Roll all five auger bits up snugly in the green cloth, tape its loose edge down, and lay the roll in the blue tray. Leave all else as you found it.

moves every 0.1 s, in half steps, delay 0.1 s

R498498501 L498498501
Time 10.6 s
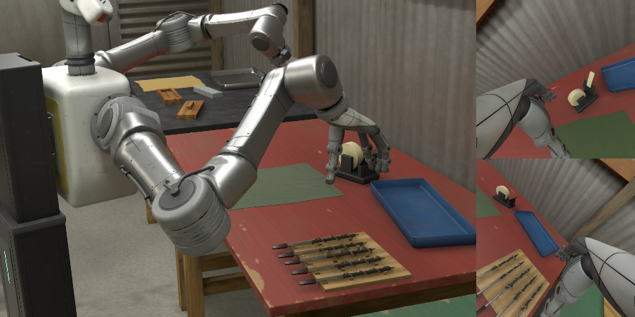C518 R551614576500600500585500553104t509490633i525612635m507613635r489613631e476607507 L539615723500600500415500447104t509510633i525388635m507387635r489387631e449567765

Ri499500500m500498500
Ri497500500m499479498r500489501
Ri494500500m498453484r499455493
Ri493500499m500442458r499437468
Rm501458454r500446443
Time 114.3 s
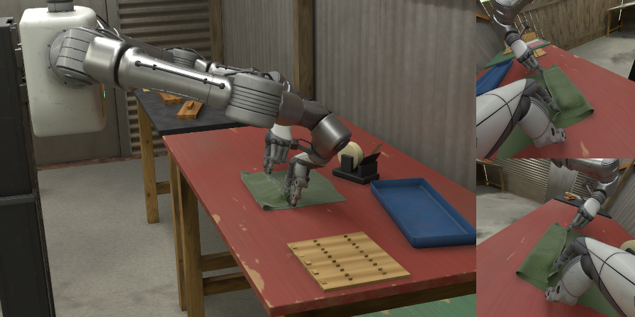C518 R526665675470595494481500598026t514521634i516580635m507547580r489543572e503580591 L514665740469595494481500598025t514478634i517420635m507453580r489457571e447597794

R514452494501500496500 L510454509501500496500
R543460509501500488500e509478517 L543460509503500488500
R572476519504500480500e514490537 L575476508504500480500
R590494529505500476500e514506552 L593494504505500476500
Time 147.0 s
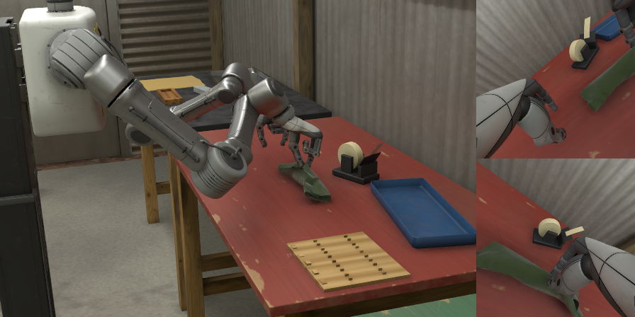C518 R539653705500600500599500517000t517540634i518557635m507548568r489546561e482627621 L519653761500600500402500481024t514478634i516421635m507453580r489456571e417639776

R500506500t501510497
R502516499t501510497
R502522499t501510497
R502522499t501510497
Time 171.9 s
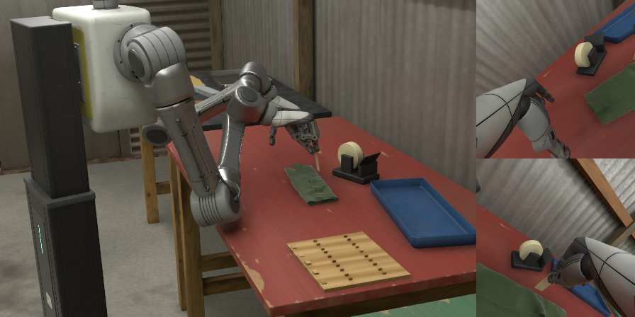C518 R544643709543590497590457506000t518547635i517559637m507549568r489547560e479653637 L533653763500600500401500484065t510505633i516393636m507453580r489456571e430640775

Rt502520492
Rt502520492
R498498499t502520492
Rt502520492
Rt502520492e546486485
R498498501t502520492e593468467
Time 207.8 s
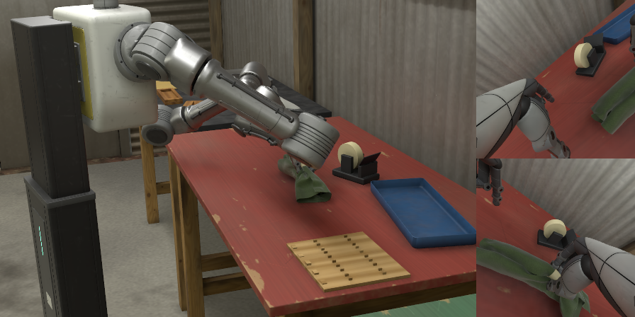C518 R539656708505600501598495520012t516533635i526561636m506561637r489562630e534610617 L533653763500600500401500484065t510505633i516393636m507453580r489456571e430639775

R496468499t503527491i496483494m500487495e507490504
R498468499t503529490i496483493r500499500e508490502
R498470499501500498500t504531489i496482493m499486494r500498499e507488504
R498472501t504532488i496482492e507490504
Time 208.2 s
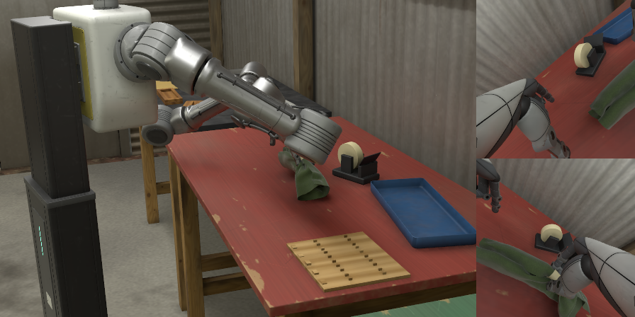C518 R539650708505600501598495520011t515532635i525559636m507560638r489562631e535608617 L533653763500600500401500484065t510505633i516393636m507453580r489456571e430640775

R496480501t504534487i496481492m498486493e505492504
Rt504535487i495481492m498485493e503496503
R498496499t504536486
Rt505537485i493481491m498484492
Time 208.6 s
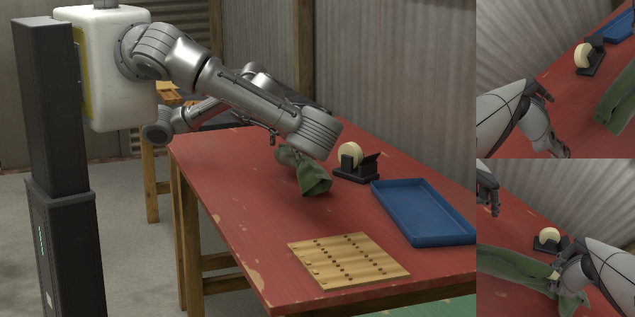C518 R539648708505600501598495520011t515532635i526558636m508560638r489561630e536606618 L533653763500600500401500484065t510505633i516393636m507453580r489456571e430640775

Rt505538484i496478490m497484492r500499500
Rt505539484i496477490
Rt505539484
Rt505539483m499484492r500499500
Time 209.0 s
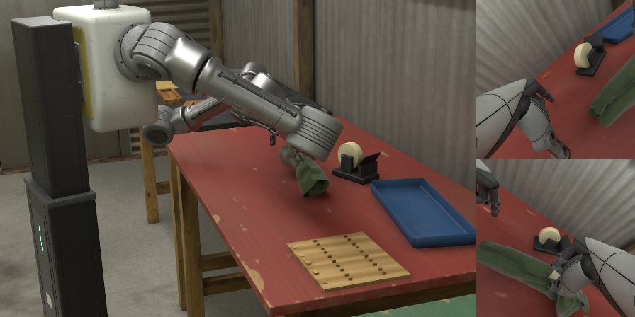C518 R539648708505600501598495520010t515533636i526558637m506560638r489561630e536606618 L533653763500600500401500484065t510505633i516393636m507453580r489456571e430640775

Rt505540483m499483492r500499500
Rt505540483
Rt505540483r500499500
Rt505540483r500499500
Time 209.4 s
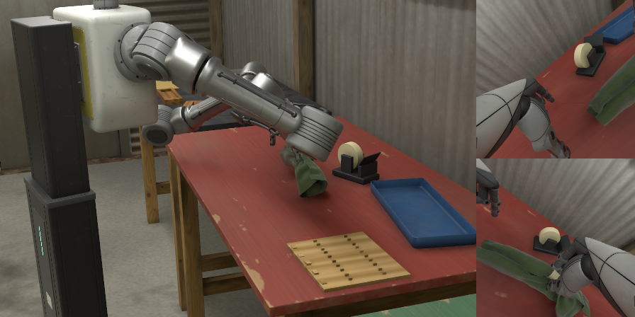C518 R539648708505600501598495520010t515533636i525558637m506559638r489560630e536606618 L533653763500600500401500484065t510505633i516393636m507453580r489456571e430640775

Rt505540483
Rt505540483r500498500
Rt505540483
Rt505540483
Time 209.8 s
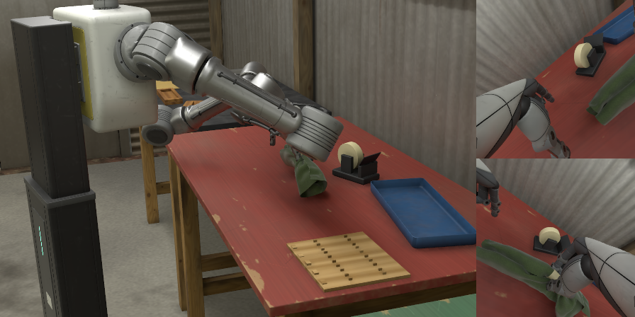C518 R539648708505600501598495520010t515533636i525558637m506559638r489559630e536606618 L533653763500600500401500484065t510505633i516393636m507453580r489456571e430640775

Rt505540483i495478490r500498499
Rt505540483
Rt505540483
Rt505540483
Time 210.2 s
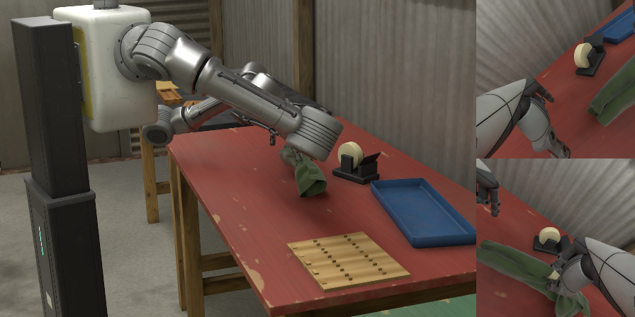C518 R539648708505600501598495520010t515532636i526557636m506559638r489558630e536606618 L533653763500600500401500484065t510505633i516393636m507453580r489456571e430640775

Rt505541483
Rt505541483
Rt505541483
Rt505541483
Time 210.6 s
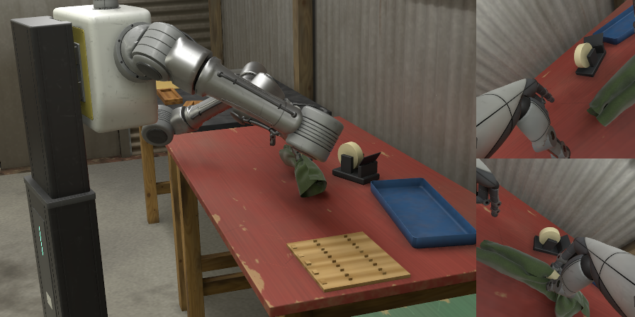C518 R539648708505600501598495520009t515532636i526557636m506559638r489558630e536606618 L533653763500600500401500484065t510505633i516393636m507453580r489456571e430640775

Rt505541483i494478490
Rt505541483
Rt505541483
Rt505541483
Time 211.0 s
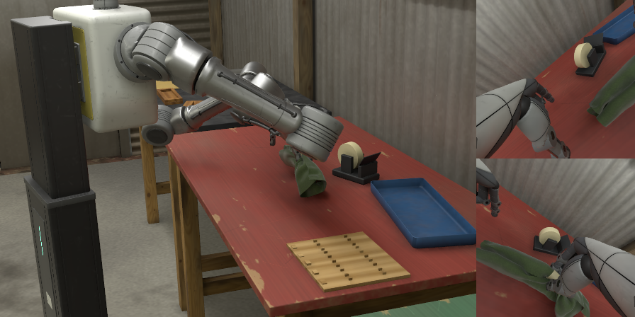C518 R539648708505600501598495520009t515532636i526557636m506559638r489558630e536606618 L533653763500600500401500484065t510505633i516393636m507453580r489456571e430640775

Rt505541483m500483492
Rt505541483
Rt505541483
Rt506542483i494478490
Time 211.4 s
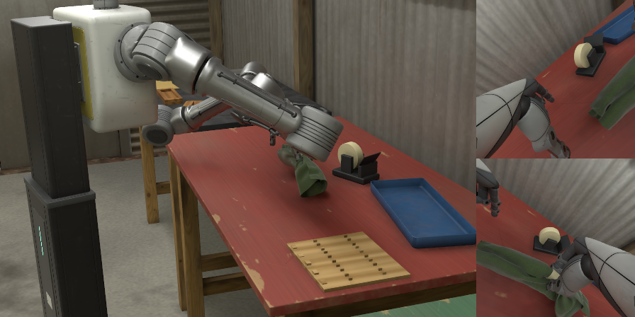C518 R539648708505600501598495520009t515532636i526556636m511559638r489558630e536606618 L533653763500600500401500484065t510505633i516393636m507453580r489456571e430640775

Rt506542482
Rt506542482m495482491
Rt506542482
Rt506542483i494477490
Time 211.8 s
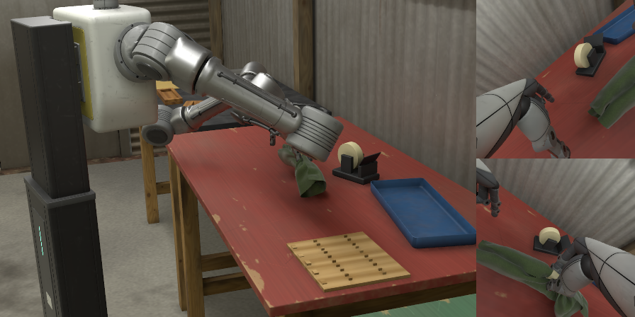C518 R539648708505600501598495520009t515533636i525557636m506559639r489557630e536606618 L533653763500600500401500484065t510505633i516393636m507453580r489456571e430640775

Rt506542482
Rt506542482
Rt506542482r500501501
Rt506543482
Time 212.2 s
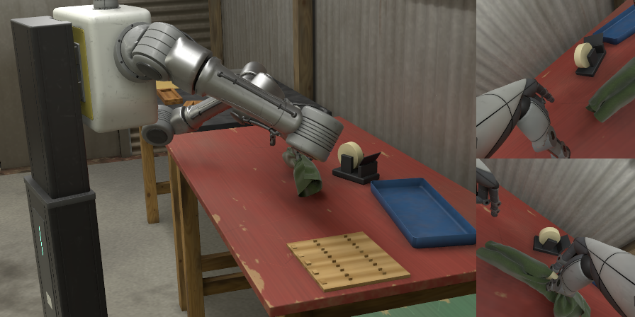C518 R539648708505600501598495520007t515532636i526555636m502556638r489555629e536606618 L533653763500600500401500484065t510505633i516393636m507453580r489456571e430640775

Rt506543482
Rt506543482
Rt506543482r500500501
Rt506543482
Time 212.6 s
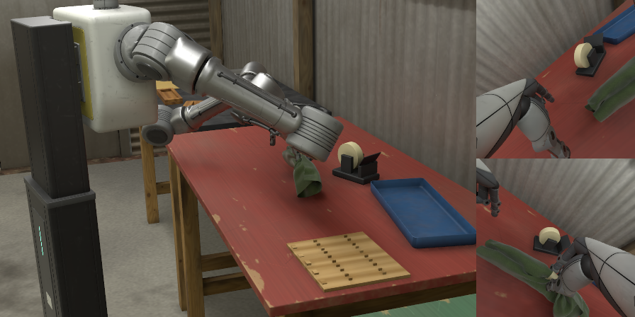C518 R539648708505600501598495520007t515532636i526555636m502556638r488555629e536606618 L533653763500600500401500484065t510505633i516393636m507453580r489456571e430640775

Rt506543482
Rt506543482r500499500
Rt506543482
Rt506543482r501499500
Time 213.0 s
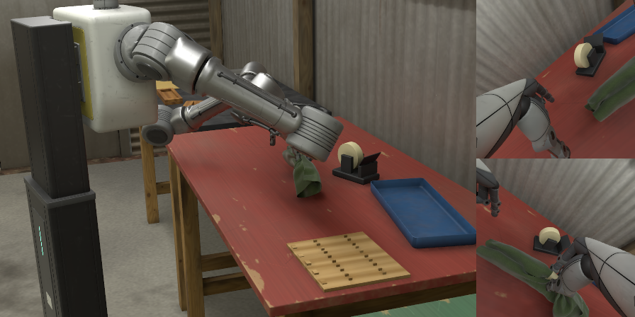C518 R539648708505600501598495520007t515532636i526555636m502556638r488554630e536606618 L533653763500600500401500484065t510505633i516393636m507453580r489456571e430640775

Rt506543482r501499500
Rt506543482
Rt506543482r500498499
Rt506543482
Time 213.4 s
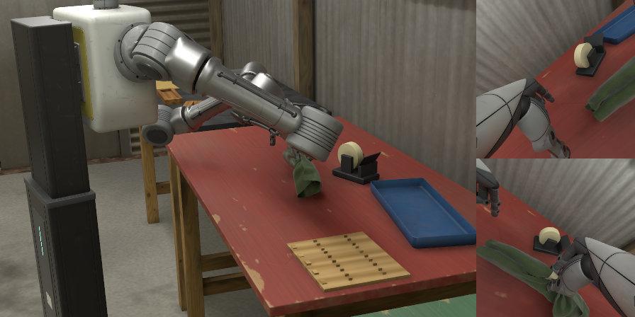C518 R539648708505600501598495520007t515532636i526555636m502556638r489554630e536606618 L533653763500600500401500484065t510505633i516393636m507453580r489456571e430640775

Rt506543482
Rt506543482
Rt506543482
Rt506543482
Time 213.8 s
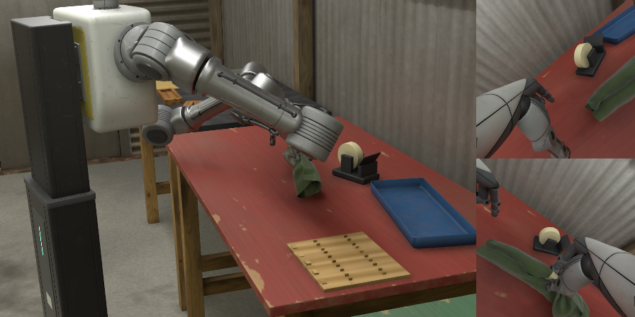C518 R539648708505600501598495520007t515532636i526555636m502556638r488553630e536606618 L533653763500600500401500484065t510505633i516393636m507453580r489456571e430640775

Rt506543482
Rt506543482
Rt506543482
Rt506543482
Rt506543482
Rt506543482
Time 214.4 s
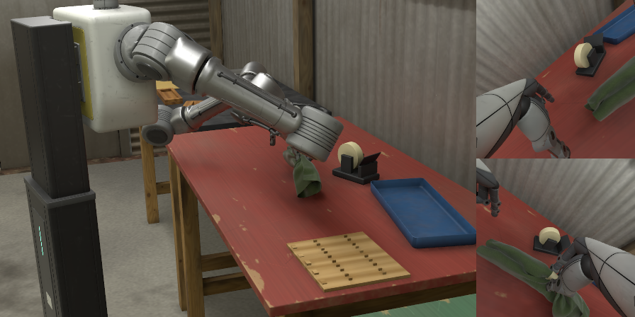C518 R539648708505600501598495520007t515532636i526555636m502556638r488553630e536606618 L533653763500600500401500484065t510505633i516393636m507453580r489456571e430640775

Rt506543482
Rt506543482
Rt506543482
Rt506543482
Rt506543482
Rt506543482
Rt506543482
Rt506543482
Rt506543482
Rt506543482
Rt506543482
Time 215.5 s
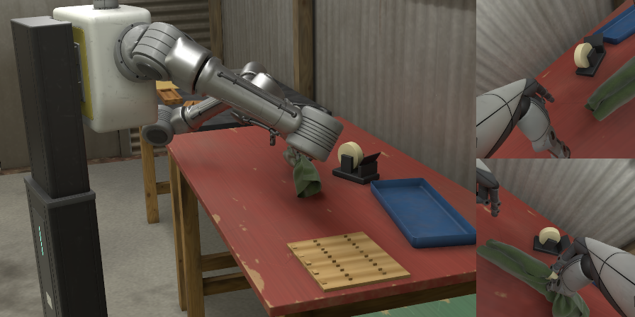C518 R539648708505600501598495520007t515532636i526555636m502556638r488553630e536606618 L533653763500600500401500484065t510505633i516393636m507453580r489456571e430640775

Rt506543482
Rt506543482
Rt506543482
Rt506543482
R500488494498500499500t506543482
R502476480492500498500t506543482
R508466467488500499500t506543482
R511462455486502498500t506543482
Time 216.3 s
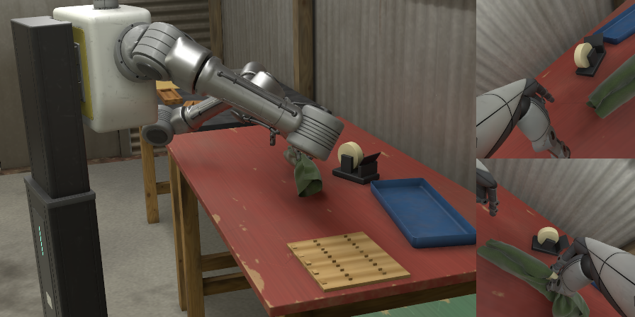C518 R540646706506600499598494520006t515532636i526554636m502555637r488553629e536605617 L533653763500600500401500484065t510505633i516393636m507453580r489456571e430640775

R517468442488504499500t506543482e509466463
R523478430494506498500t506543482e502466438
R528488421496506499500t506543482e494466423
R531492415498508499500t506543482e486466414
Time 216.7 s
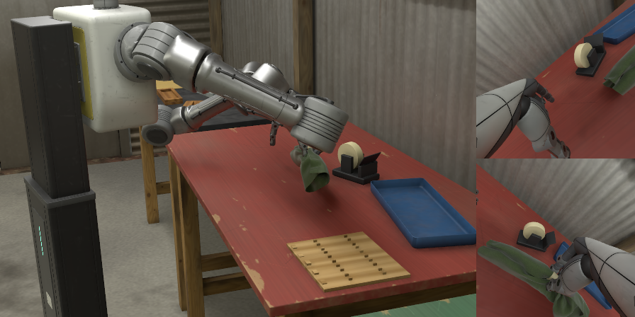C518 R544640694507599491598495518006t515532636i526554636m502555637r488552629e538599608 L533653763500600500401500484065t510505633i516393636m507453580r489456571e430640775

R531494415500508500500t506543482e480462413
R531496415500508500500t506543482e477456416
R535494418498508499500t506543482e475454422
R542494423498508499500t506543482e473454427
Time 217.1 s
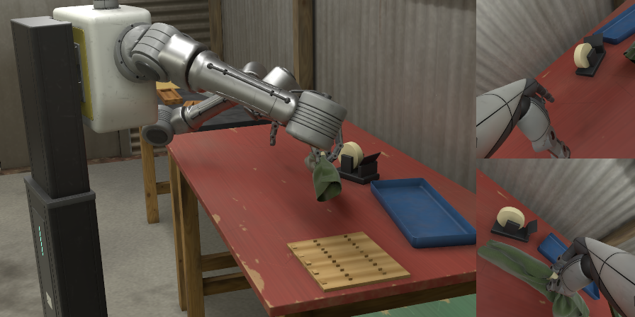C518 R551640676506599491599495513006t515532636i526554636m502555637r488552629e533591589 L533653763500600500401500484065t510505633i516393636m507453580r489456571e430640775

R548494429500508500500t506543482e475450436
R557496435500506500500t506543482e478450448
R565494444501506498500t506543482e481456459
R571496452t506543482e485468473
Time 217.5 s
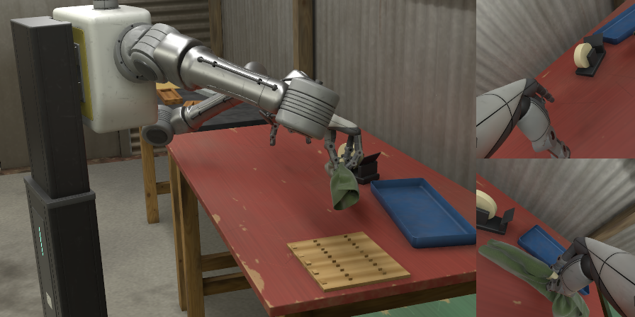C518 R562640661506599490600495507006t515532636i526554636m502555637r488552629e528580575 L533653763500600500401500484065t510505633i516393636m507453580r489456571e430640775

R575496464501504498500t506543482e494474486
R579496473t506543482
R582494483t506543482
R583496489t506543482
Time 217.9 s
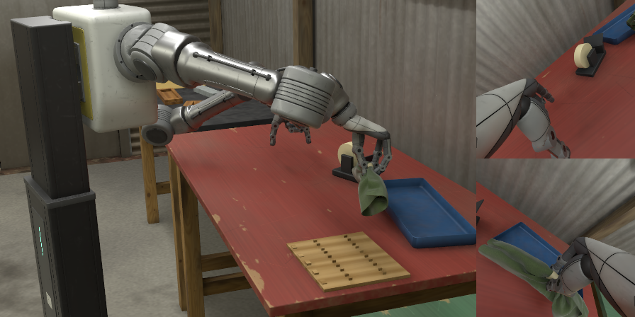C518 R578641652506599490600495505006t515532636i526554636m502555637r488552629e526574571 L533653763500600500401500484065t510505633i516393636m507453580r489456571e429639775

R583498493t506543482
R583498495t506543482
R572496496t506543482
R554494499t506543482
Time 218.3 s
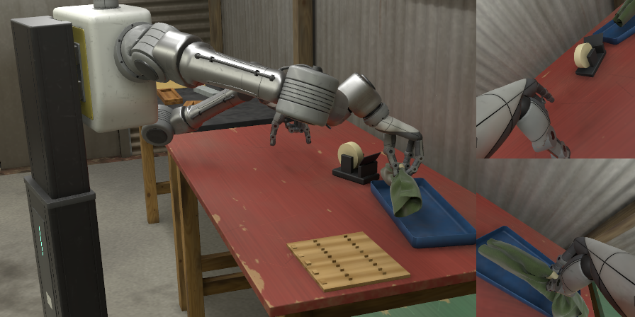C518 R597641650505599490600495505006t515532636i526554636m502555637r488552629e529575574 L533653763500600500401500484065t510505633i516393636m507453580r489456571e429639775

R534494499t506543482
R512494501t506543482
R499494502t506543482
Rt506543482
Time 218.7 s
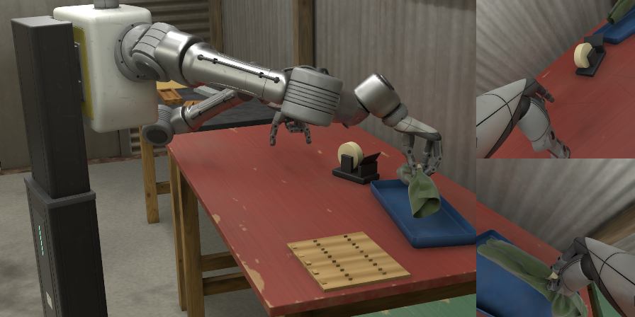C518 R605641649506599490600495505006t515532636i526554636m502555637r488552629e530576577 L533653763500600500401500484065t510505633i516393636m507453580r489456571e429639775

Rt506543482
Rt506543482
Rt506542482
Rt506542482
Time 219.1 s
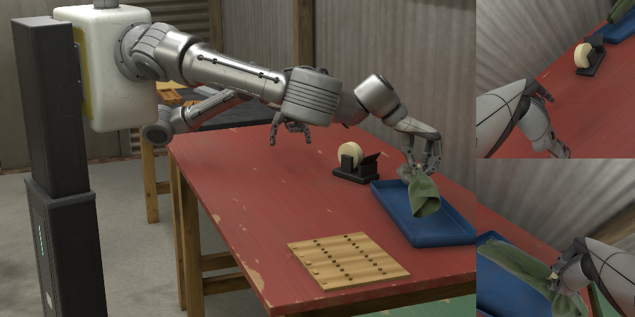C518 R605641649506599490600494505006t515532636i526554636m502555637r488552629e530576577 L533653763500600500401500484065t510505633i516393636m507453580r489456571e429639775

Rt506543482
R498508499t506543482e506500508
R499528498t506543482e503516509
R499544496t506543482e500528508
